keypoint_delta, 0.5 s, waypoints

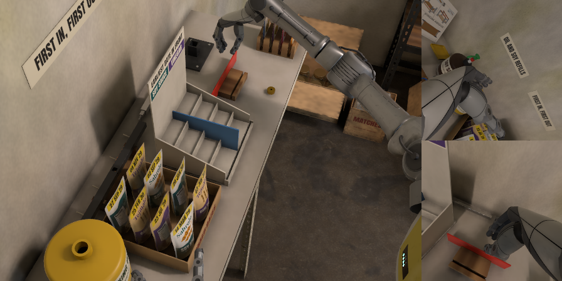R 58 1148 1256, -9 96 -25, -93 1 36, 18, tips 16 34 134, 25 68 136, 6 68 135, -11 68 131. L -76 911 404, -31 -2 95, 92 -24 29, 104, tips 9 10 133, 25 -112 135, 7 -113 135, -11 -113 131. Base. Camera 1294, 0 79 61, 100 0 0

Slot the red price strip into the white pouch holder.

R505553520498499494490497498t500500500i500500500m500500500r500500500 L500500500500500500500500500
